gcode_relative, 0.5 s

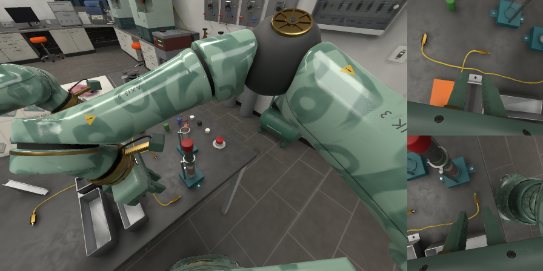R 301 95 169, 17 -30 -94, -87 -49 0, 24. L 494 263 173, 21 -38 -90, -87 -50 1, 22. Base. Camera 141 -7 494, 70 -6 -71, -8 -100 0

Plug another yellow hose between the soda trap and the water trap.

T1 G91 G1 X3.1 Y-2.3 Z-25.5 A0.0 B0.0 C0.5 S23.9
T2 G91 G1 X44.8 Y5.6 Z-25.8
